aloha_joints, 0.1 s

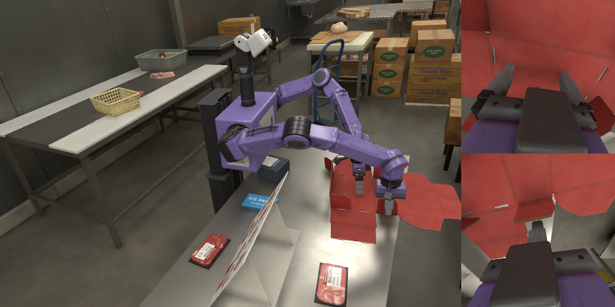R joints 117 11 28 63 -14 -70 -56, 640 -189 56, 4 3 -100, 99 10 4, 0. L joints 118 -1 44 82 -38 -62 84, 530 -8 27, 11 1 -99, 10 -99 0, 94. Torso joints 676. Base. Camera 571 -1236 883, -40 77 -49, 91 40 -12
[2.060, -0.021, 0.771, 1.433, -0.663, -1.080, 1.467, 1.00, 2.037, 0.198, 0.489, 1.093, -0.241, -1.226, -0.974, 0.00, 0.676, 0.000, 0.000, 0.000]

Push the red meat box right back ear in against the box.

[2.026, -0.051, 0.761, 1.400, -0.675, -1.059, 1.467, 1.00, 1.805, 0.017, 0.541, 0.594, -0.131, -1.476, -0.954, 0.00, 0.676, 0.000, 0.000, 0.000]
